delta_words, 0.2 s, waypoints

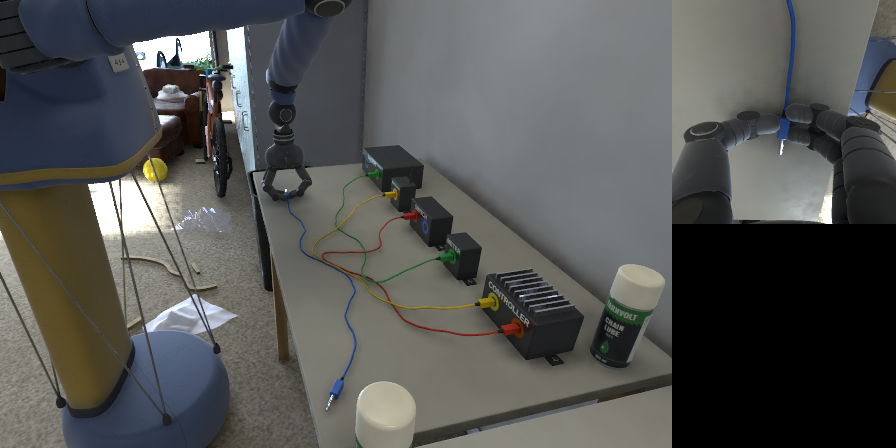R -146 568 1234, 1 100 0, -98 1 -22, 5, tips 0 -15 158, 15 11 159, -15 14 159. Base. Camera 571, 0 47 88, 100 -1 0

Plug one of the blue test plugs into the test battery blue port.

R right 4 up 17 away 4 cw 2 close 5t500516490i500487493m500485493 B500500500
